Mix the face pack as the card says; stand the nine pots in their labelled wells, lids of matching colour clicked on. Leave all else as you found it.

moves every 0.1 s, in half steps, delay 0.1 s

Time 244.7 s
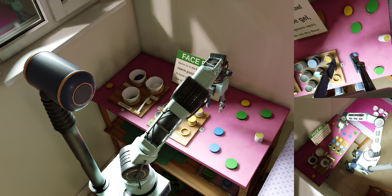C546 R553756473500600501579501438056e517654399

R589500440e527520472
R587500442e527522474
R587500442e529524478
R589500442e530526480
R589502440e530530484
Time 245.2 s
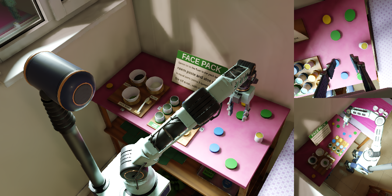C546 R575756459499600501579501438056e525660391

R586508444e532536486
R572530452e535540489
R554552465e531540494
R530554482e524530499
R511542493498500498500
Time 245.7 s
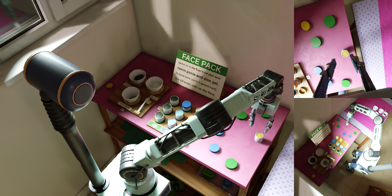C546 R598763444499600501579501438056e534670388

R502522500
hold
hold
hold
R498508500
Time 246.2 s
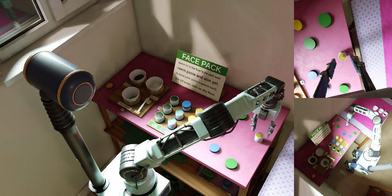C546 R600768443500600500579500438056e536673388

R498520500
R500530500
R500534500
R498532500
R498524500
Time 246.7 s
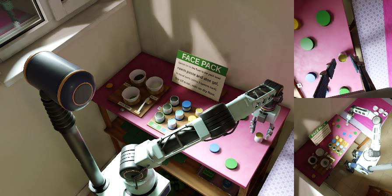C546 R600774443500600500579500438056e537675388

R498512500
R500504502
hold
R500500500500500500476
hold
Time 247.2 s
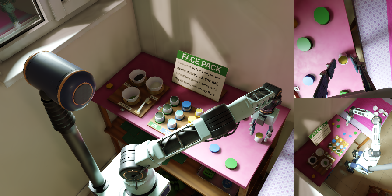C546 R599778443500600500579500438056e538676389

R500498500
hold
hold
hold
R500498500500500500495
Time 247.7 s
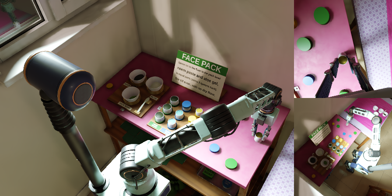C546 R599777443500600500579500438035e538676389

R500486500
R494470501
R472452506
R447448509e466452486
R421462514500500500500e460446485
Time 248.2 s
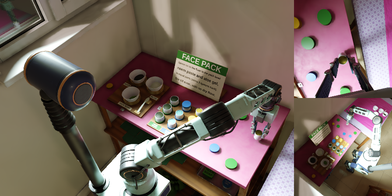C546 R597772444500600500579500438034e535672388

R407488516
R400500519
R400500519
R399500517
R399500517e458464501
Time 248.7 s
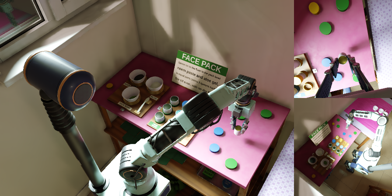C546 R572767448501600500579499438034e522657386

R400500519e458468503
R400500519e457470508
R398500521
R400500519
R400502519
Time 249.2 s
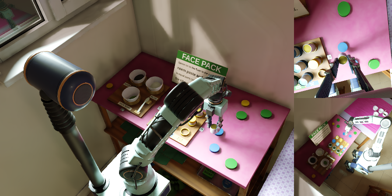C546 R544767453501600500579499438034e509647388

R402504519
R404506519
R412508518e471486512
R433508513e483492508
R457506508e491496505
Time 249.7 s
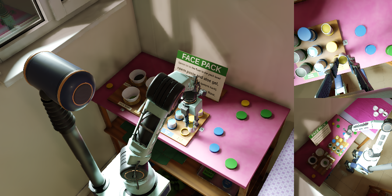C546 R518768458501600500579499438034e498642393

R480502505
hold
hold
hold
R500500500
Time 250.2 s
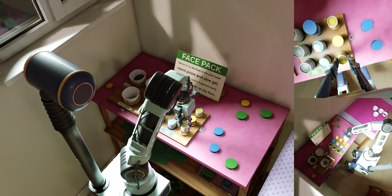C546 R512769459500600500579500438034e497641394

hold
R500504498
R498510496
R498514496
R498518498
